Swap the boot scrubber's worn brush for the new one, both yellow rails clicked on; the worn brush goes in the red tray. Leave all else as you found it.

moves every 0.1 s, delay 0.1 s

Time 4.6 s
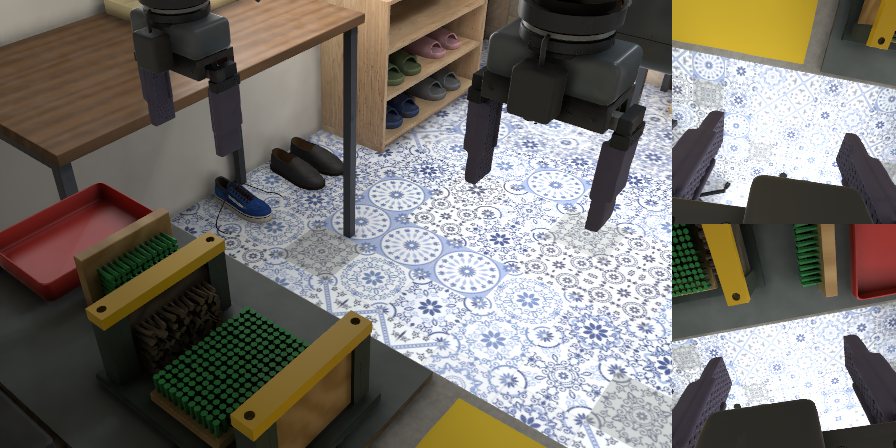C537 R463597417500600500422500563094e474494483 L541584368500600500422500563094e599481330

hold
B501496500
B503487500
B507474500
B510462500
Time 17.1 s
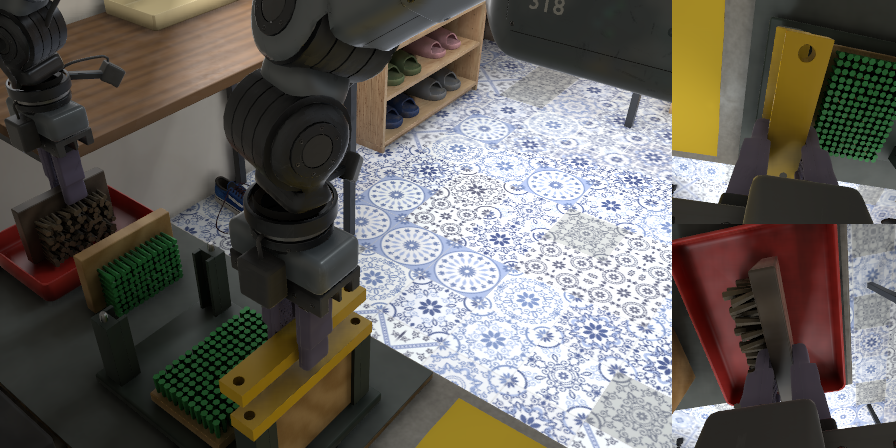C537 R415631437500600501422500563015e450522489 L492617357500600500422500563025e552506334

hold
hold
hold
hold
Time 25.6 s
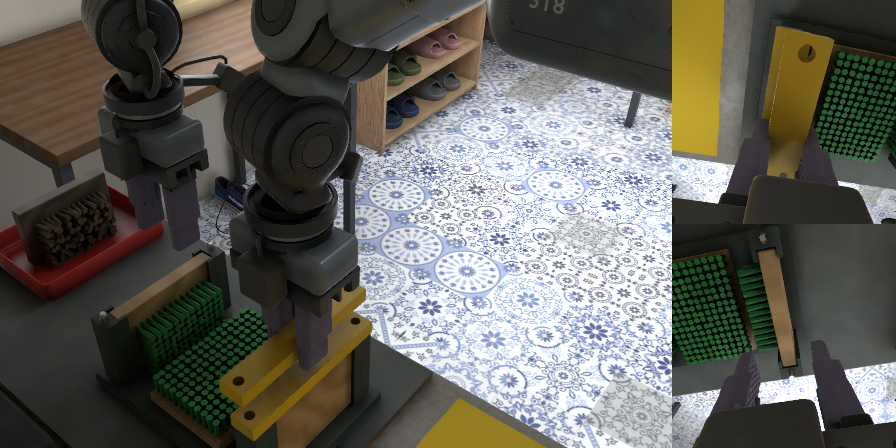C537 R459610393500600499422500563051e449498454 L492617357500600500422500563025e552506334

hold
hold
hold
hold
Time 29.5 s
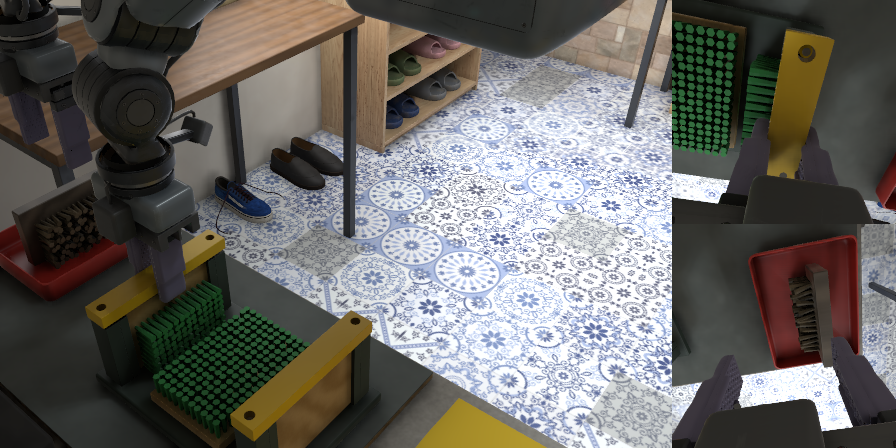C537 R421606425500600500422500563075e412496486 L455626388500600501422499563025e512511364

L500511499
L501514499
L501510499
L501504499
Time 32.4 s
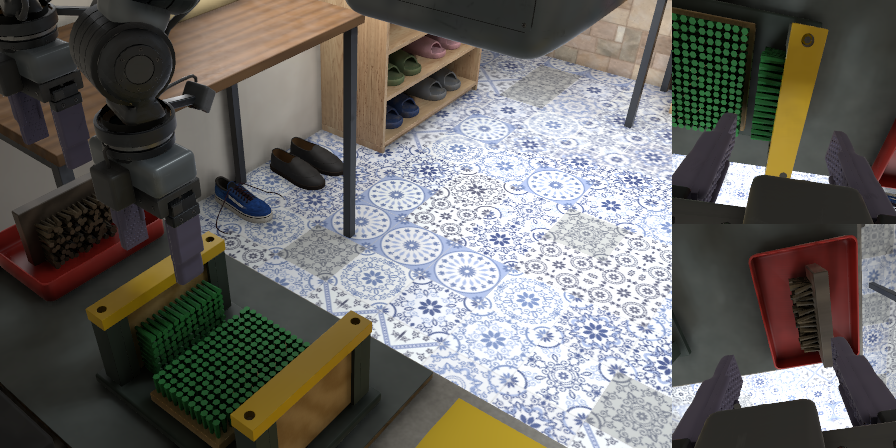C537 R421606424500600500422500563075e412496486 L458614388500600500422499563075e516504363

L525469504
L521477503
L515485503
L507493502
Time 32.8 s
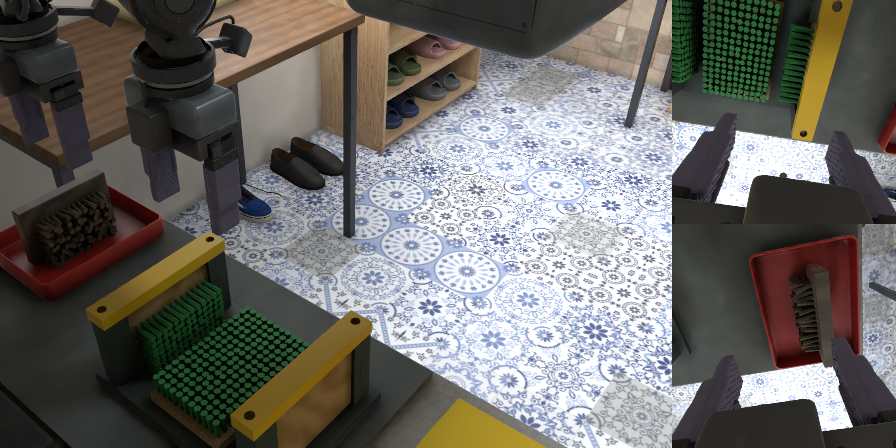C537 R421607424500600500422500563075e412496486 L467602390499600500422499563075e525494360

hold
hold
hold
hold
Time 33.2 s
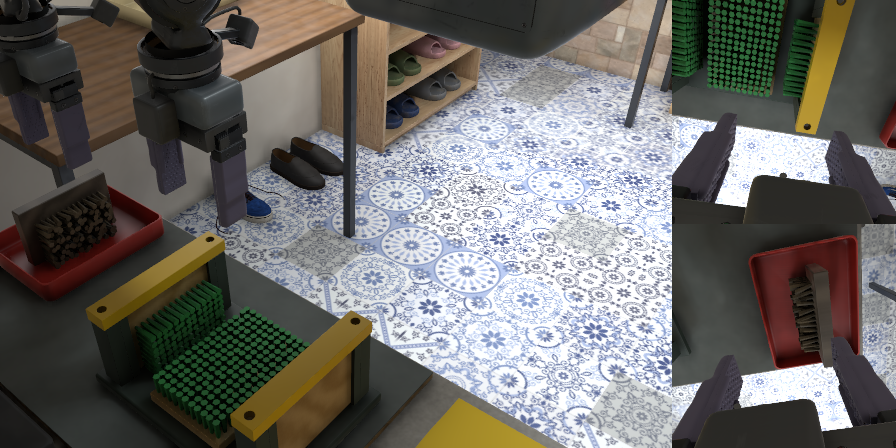C537 R421606424500600500422500563075e412496486 L468601390500600500422499563075e527492359

hold
hold
hold
hold
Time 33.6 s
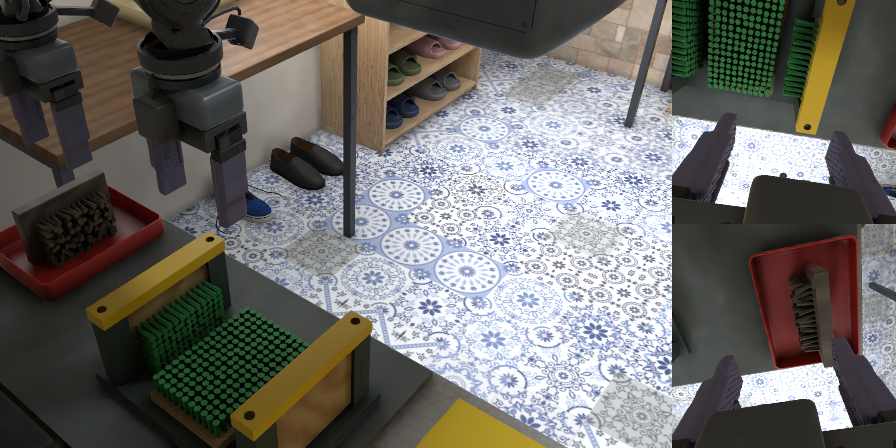C537 R421606424500600500422500563075e412496486 L468601390500600500422499563075e527492359

done
